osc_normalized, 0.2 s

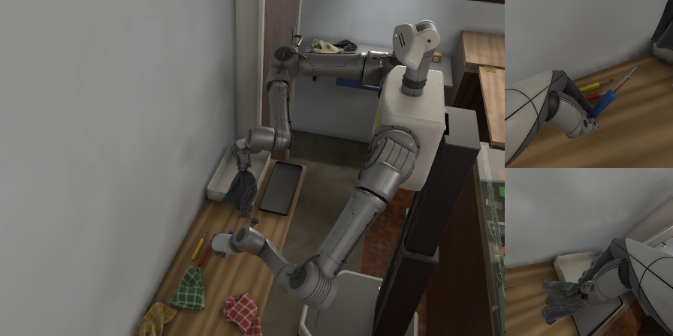R 556 51 298, 0 0 -100, 65 -76 0, 0, tips 18 44 134, 26 54 136, 4 48 133, -11 50 131. L 563 239 49, 3 -33 -94, -100 -4 -2, 2, tips 16 -38 134, 18 -62 136, 7 -49 68, -11 -47 60. Base. Camera 178 1222 1371, 21 -72 -66, -96 -29 1

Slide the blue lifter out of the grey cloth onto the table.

[0.000, 0.000, 0.000, 0.000, 0.000, 0.000, 1.00, 0.000, 0.000, 0.000, 0.000, 0.000, 0.000, 0.000, 0.000, 0.000, 0.000, 0.000, 0.000, -0.012, 0.124, 0.015, 0.202, -0.015, 0.009, 1.00, 0.013, -0.050, -0.031, 0.014, 0.038, -0.032, 0.000, 0.000, 0.000, 0.000, 0.000, 0.000, 0.000, 0.000, 0.000]
